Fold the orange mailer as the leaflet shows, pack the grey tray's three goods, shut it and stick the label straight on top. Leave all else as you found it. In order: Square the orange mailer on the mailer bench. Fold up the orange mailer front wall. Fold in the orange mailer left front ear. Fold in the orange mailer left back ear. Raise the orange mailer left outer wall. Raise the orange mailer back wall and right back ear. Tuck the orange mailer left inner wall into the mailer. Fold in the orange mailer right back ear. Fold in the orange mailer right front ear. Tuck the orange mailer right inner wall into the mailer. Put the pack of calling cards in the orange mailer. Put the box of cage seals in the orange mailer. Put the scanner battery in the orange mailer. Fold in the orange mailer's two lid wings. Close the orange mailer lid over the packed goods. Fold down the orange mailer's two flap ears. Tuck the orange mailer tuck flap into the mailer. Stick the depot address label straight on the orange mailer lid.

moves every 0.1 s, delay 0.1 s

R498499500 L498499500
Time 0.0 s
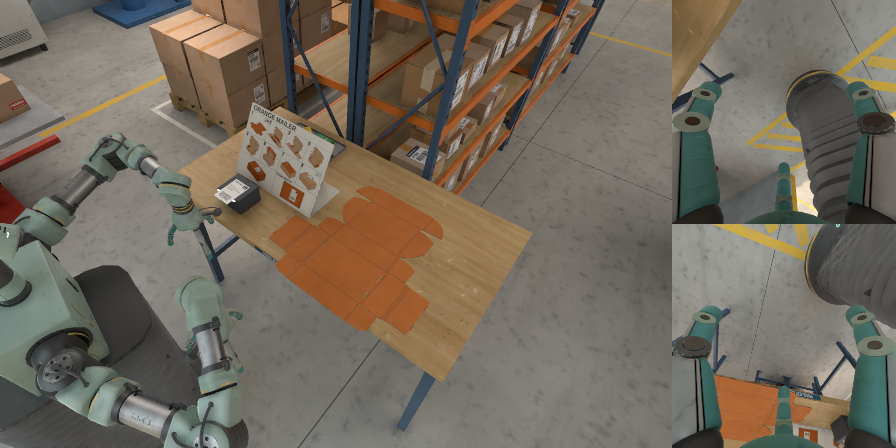C550 R430743351500600500437500578143t500418647i571541647m429541647e444711288 L391753442500600500563500422142t500582647i571459647m429459647e334697484

B501498501
B505492503
B509483505
B514474508
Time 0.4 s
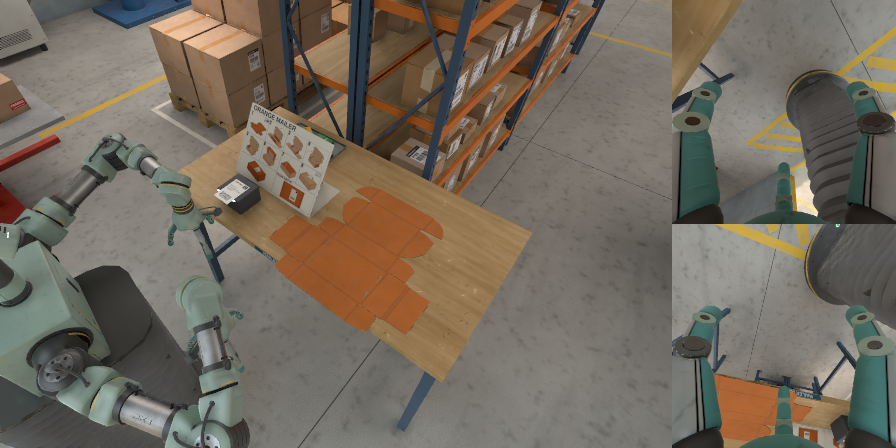C550 R431742351500600500437500577143t500418647i571541647m429541647e446711288 L392752442500600500563500423142t500582647i571459647m429459647e335697483

B519467510
B523460513
R501499499 L501499499 B526454515
B529449517
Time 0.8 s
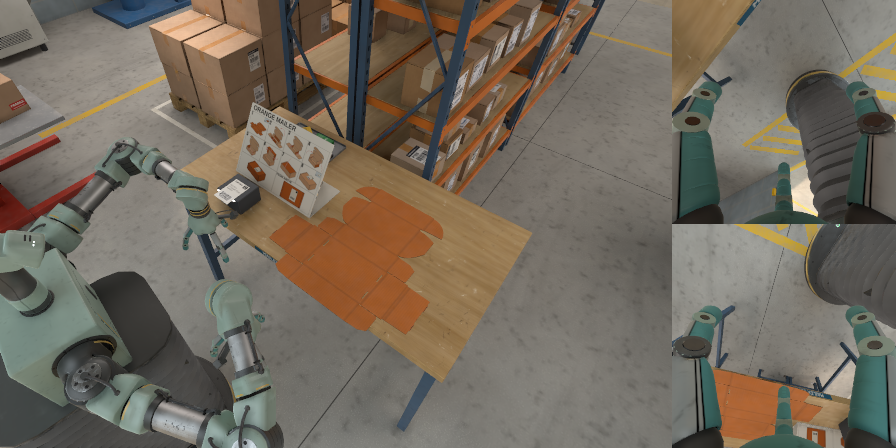C550 R448743348500600500434500575143t500418647i571541647m429541647e462711286 L406753438500600500566500425142t500582647i571459647m429459647e346697478

B531445517
B533442518
B534440519
B535440520
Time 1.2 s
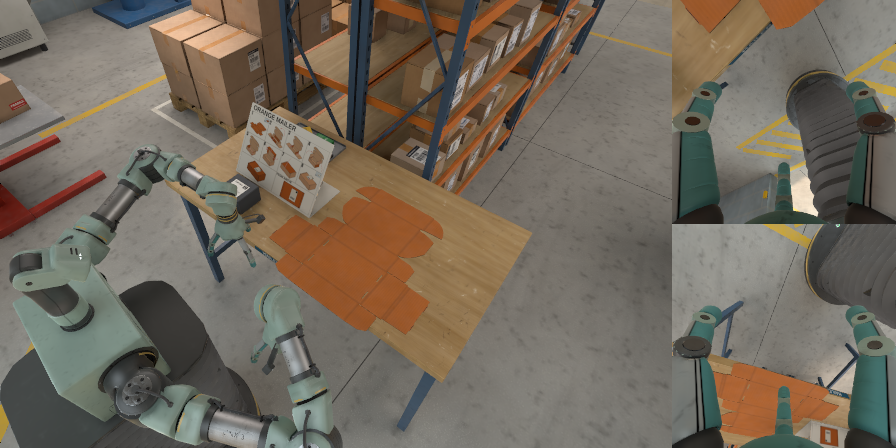C550 R471742346500600500431500572143t500418647i571541647m429541647e491711285 L425753434500600500569500428142t500582647i571459647m429459647e365697470

B535440520
B533442519
B531445517
B529449516
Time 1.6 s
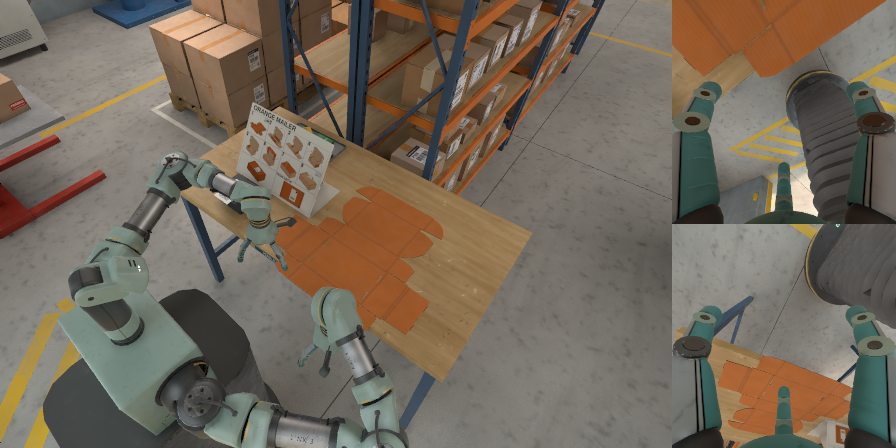C550 R503743344499600500426500567143t500418647i571541647m429541647e522711285 L451753429499600500574500433142t500582647i571459647m429459647e386697462

B526454515
B522460513
B518467510
B514475508
